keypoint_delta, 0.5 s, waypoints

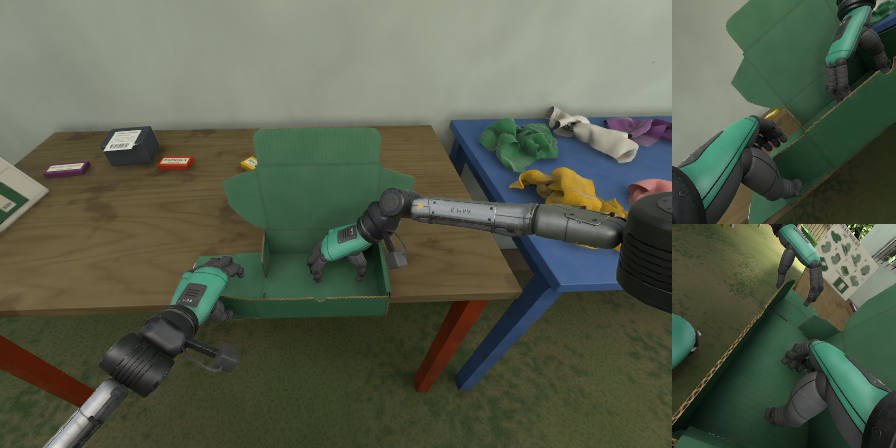R 7 539 384, -1 100 1, -100 -1 0, 70, tips 15 4 124, 21 90 125, 4 89 125, -12 90 121, -28 92 108. L -199 513 325, 8 88 47, -14 47 -87, 60, tips 15 -9 125, 21 -84 125, 4 -84 125, -13 -84 122, -28 -87 109. Base. Head -2 40. Camera 1336, 0 71 71, 100 0 0

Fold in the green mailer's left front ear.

R500511500487500498517502498t501507501i500500500m498503501r500500500l500501500 L523486531519486546528467520t500499499i500500500m500501500r500500500l500501500 B500500500
